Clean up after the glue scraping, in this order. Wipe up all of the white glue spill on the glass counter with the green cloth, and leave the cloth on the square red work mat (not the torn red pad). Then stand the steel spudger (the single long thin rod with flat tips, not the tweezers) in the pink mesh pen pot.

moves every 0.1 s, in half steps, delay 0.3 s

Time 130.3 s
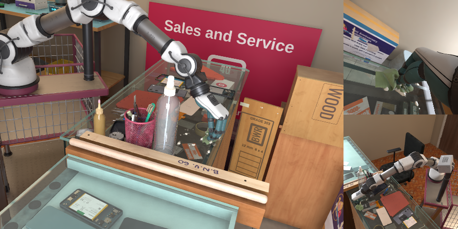C529 R546632466501600492581495442000t513542626i522551626m502550627r487547621e443548527

R515500495
R504500485
R489498483
R479494488
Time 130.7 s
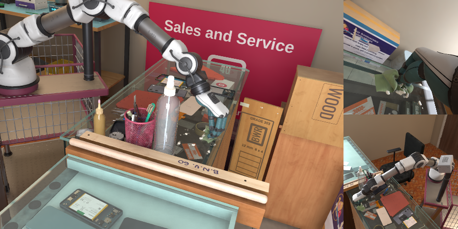C529 R548632468500600492581495442000t513542626i521551626m503550627r487547621e444550528

R477486498
R482466500
R488444499t504517494i499488495m501492496
R484424490t503513496i500491497m501494497
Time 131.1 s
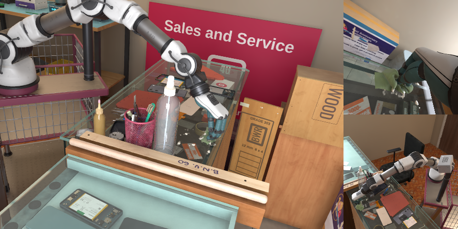C529 R545631465500600492581495442000t513542626i521551626m503550627r487547621e442547526

R471420478500504500500
R447444461500510500500
R433480451500514500500i498491497
R444516459500514500500
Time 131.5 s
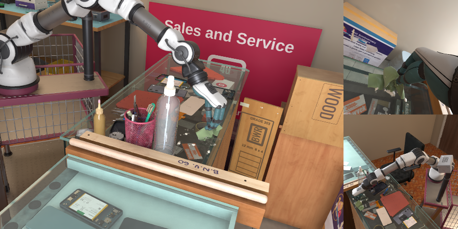C529 R542618463500600492581495441000t513542626i523551626m503550627r487547621e437540526

R463538476500510500500
R485552492t502514496
R494552496t502513496
R498542501
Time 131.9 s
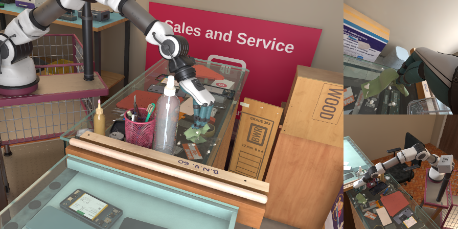C529 R531620455500600492575495434000t513542626i522551626m503550627r487547621e434536525

R499526503
R499520503
R497520504
R492512506
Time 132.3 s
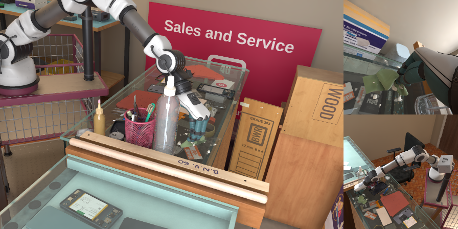C529 R530629454500600492575495434000t513542626i522551626m503550627r487547621e436539525

R487502509
R488500499t503514496
R494500487t503516495i498490496m501493497
R505500484t503518494i498489495m501493496
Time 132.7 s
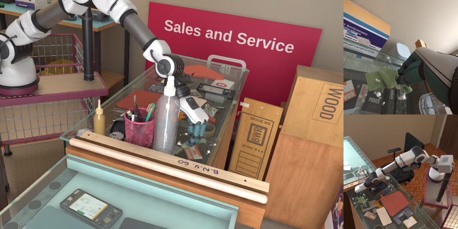C529 R529632455500600492575495434000t513542626i522551626m503550627r487547621e436539525

R516500492t503520493i498488495m502492496
R515500508t503521493i498487495
R507500519t504523491i497486494m502491495
R495500521
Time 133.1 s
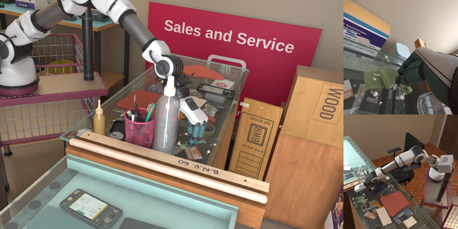C529 R530632453499600492575495434000t513542626i523551626m503551627r487547621e437541523

R482500513
R478500500t503522492i498485494
R482500487
R496500482
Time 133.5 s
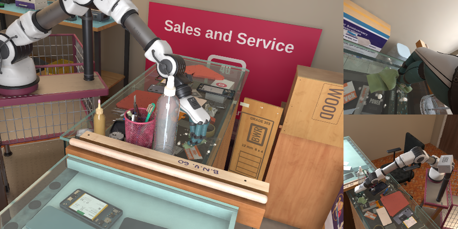C529 R530632456500600492575495434000t513543625i522552626m504551627r487547621e437540526

R509500487
R517500498
R516500510
R505498520
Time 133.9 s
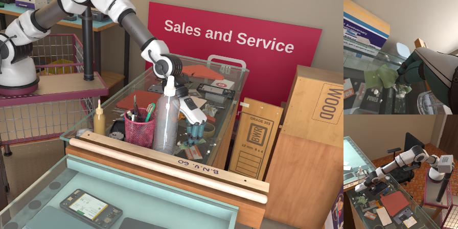C529 R529632453500600492575495434000t515542626i525550626m505551627r487547621e436540523

R495492521
R492472515
R495450507t502520493i495489496m500491496
R496426500t501515495i495491496m500492496e483474511
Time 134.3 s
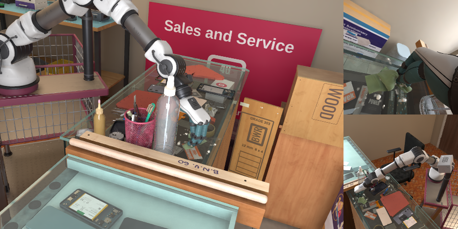C529 R531632456499600492575495434000t514542626i525550626m505551627r487547621e437540525

R494412496t502513496i496492497m500493497e479472508
R494416496t502513496e479474502
R494434496e483480497
R497462499e492490497
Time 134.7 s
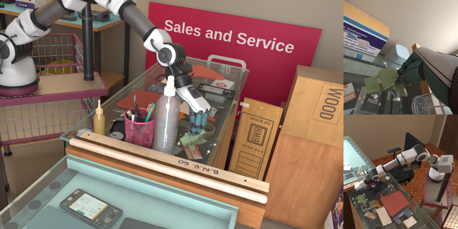C529 R530619456500600492575495434000t513542626i522550626m504550627r487547621e433535527

Re497498499
hold
hold
hold
